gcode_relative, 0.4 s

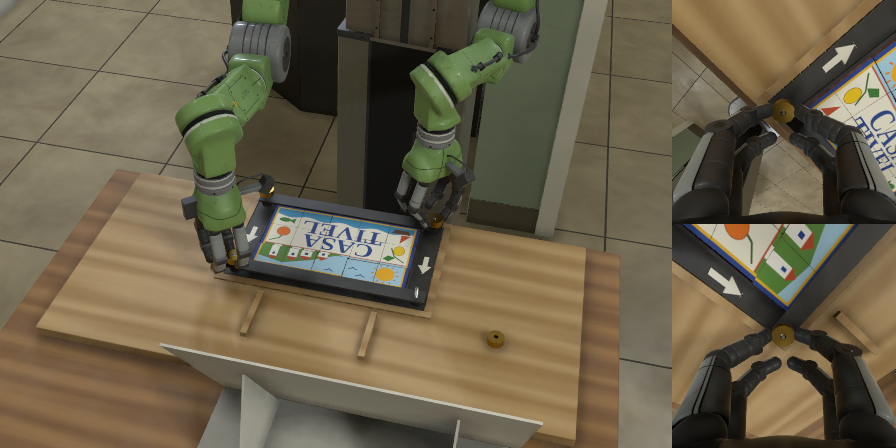R 530 -106 54, 0 0 -100, 68 73 0, 21, tips 18 -19 147, 18 18 147, -18 11 144, -18 -11 144. L 307 165 55, 0 0 -100, 81 -59 0, 21, tips 18 17 146, 18 -19 147, -18 -16 146, -18 15 145. Base. Camera 1394 403 1004, -70 -26 -66, -35 94 1

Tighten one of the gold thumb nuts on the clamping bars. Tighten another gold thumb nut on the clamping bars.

T1 G91 G1 X-14.7 Y-4.5 Z0.2 A0.0 B-0.1 C-50.0 S5.3
T1 M100 (thumb) -0.1 2.2 -0.9
T1 M100 (index) 0.0 -2.9 -1.9
T1 M100 (middle) 0.0 -1.9 -0.4
T1 M100 (ring) 0.0 3.7 -1.2
T2 G91 G1 X-6.5 Y13.2 Z-0.1 A-0.1 B0.2 C-48.4 S4.4
T2 M100 (thumb) 0.4 -6.9 -2.3
T2 M100 (index) 0.0 10.3 -4.1
T2 M100 (middle) 0.0 10.0 -3.5
T2 M100 (ring) 0.0 -10.2 -3.5
